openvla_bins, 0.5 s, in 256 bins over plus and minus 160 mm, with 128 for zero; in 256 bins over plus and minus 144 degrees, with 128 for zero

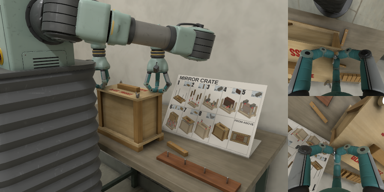R 58 -16 963, 0 97 26, -80 -15 58, 6, tips 0 -16 132, 8 5 131, -5 7 132. L -204 -37 1047, 0 97 26, -100 -1 3, 8, tips 0 12 131, 12 -7 132, -9 -4 131. Base. Camera 1261, -1 -97 -26

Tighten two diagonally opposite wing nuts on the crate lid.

129 128 129 128 153 135 0 128 128 128 128 128 128 127 127 128 128 128 128 128 139 131 0 128 128 128 128 128 128 128 128 128 128 128 128
